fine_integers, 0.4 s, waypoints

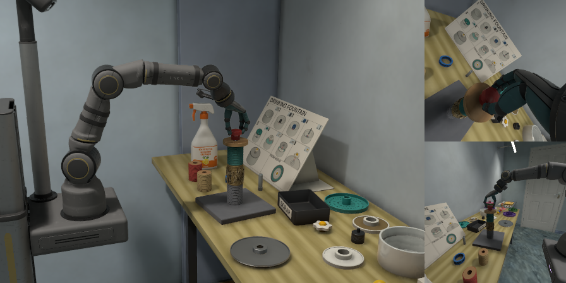R 559 -6 276, -1 -1 -100, 97 26 -1, 32, tips 13 18 105, 18 62 106, 3 62 105. Base. Camera -49 -1522 722, 31 91 -28, 94 -33 0
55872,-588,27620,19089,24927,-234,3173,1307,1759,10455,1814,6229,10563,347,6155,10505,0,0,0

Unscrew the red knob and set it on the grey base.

55994,-540,27728,5079,30996,38,1690,1371,3404,10084,1747,5048,10333,323,5577,10403,1,-2,-5
